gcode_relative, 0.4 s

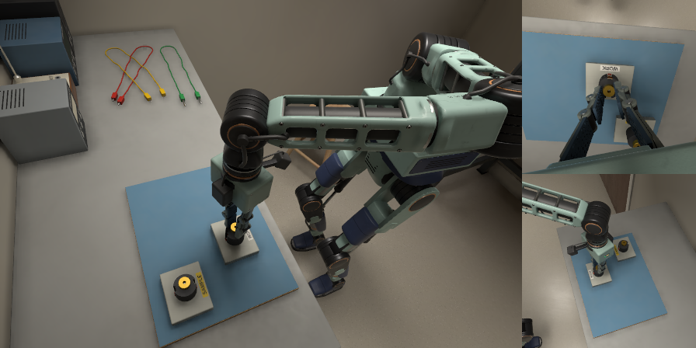R 538 206 86, 0 0 -100, -46 89 0, 21. Camera 642 518 645, -26 -59 -76, -96 27 12

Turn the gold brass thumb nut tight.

G91 G1 X0.0 Y0.0 Z0.0 A0.0 B0.0 C-0.5 S31.1
